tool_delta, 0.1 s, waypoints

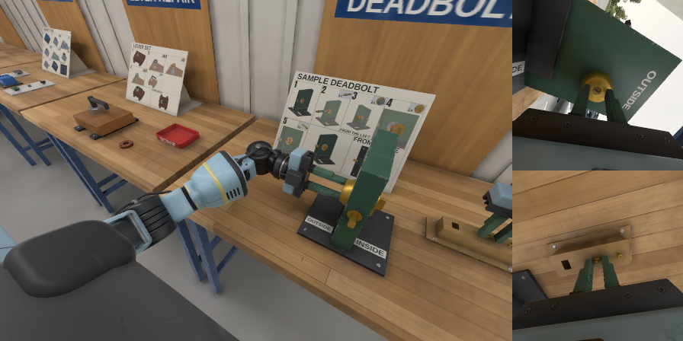R 541 428 274, 0 100 0, 85 0 -53, 18. L 187 349 346, 85 0 -53, 12 -97 19, 28. Base. Camera 490, 0 65 76, 100 0 0

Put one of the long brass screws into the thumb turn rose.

R500501500501500499482 L500501502499500501501 B501500500
